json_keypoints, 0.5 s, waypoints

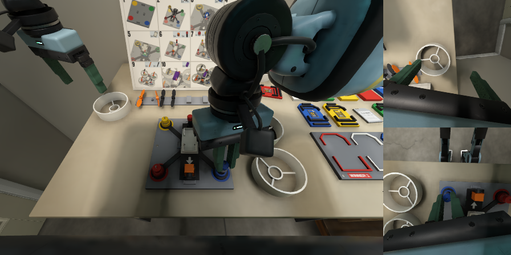R 343 -65 58, -26 -6 -96, -26 97 1, 16. L 550 292 101, 0 0 -100, 34 94 0, 110. Base. Head 0 52. Camera 229 1 318, 62 0 -79, 0 -100 0
{"right": {"points": [374.2, -58.3, 173.4, 348.0, -82.8, 57.5, 338.7, -48.2, 57.9]}, "left": {"points": [549.8, 292.1, 220.7, 571.7, 352.6, 100.4, 528.1, 230.4, 100.9]}, "base": [0.0, 0.0, 0.000], "head": [0.002, 0.906]}

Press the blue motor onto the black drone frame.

{"right": {"points": [374.1, -56.7, 167.5, 346.0, -73.3, 51.6, 340.7, -53.7, 51.8]}, "left": {"points": [549.8, 291.1, 221.9, 571.5, 352.0, 101.8, 528.4, 229.6, 102.0]}, "base": [0.2, -0.5, 0.000]}
